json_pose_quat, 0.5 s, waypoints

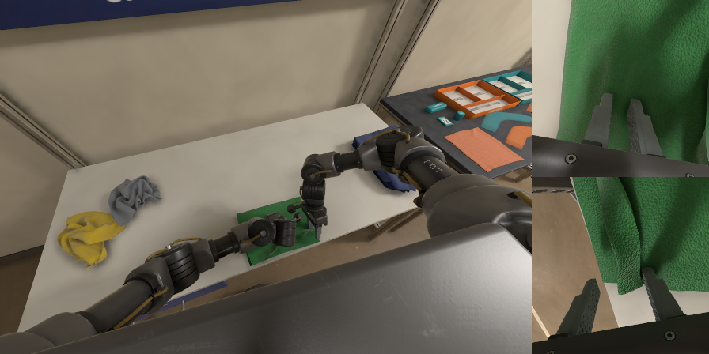R 336 -272 851, -40 -3 -91, 91 7 -41, 50. L 400 -114 846, 47 3 -88, -88 -7 -47, 19. Base. Head -14 54. Camera 120 -18 1603, 56 -14 -81, -25 -97 0
{"right": {"position": [0.336, -0.272, 0.851], "rotation": [0.142, -0.663, -0.719, 0.152], "gripper": 0.050}, "left": {"position": [0.400, -0.114, 0.846], "rotation": [0.176, -0.713, 0.658, -0.165], "gripper": 0.019}, "base": [0.000, 0.000, 0.000], "head": [-0.248, 0.950]}

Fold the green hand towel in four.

{"right": {"position": [0.364, -0.269, 0.850]}, "left": {"position": [0.416, -0.112, 0.845], "rotation": [0.177, -0.713, 0.658, -0.165]}, "head": [-0.249, 0.950]}
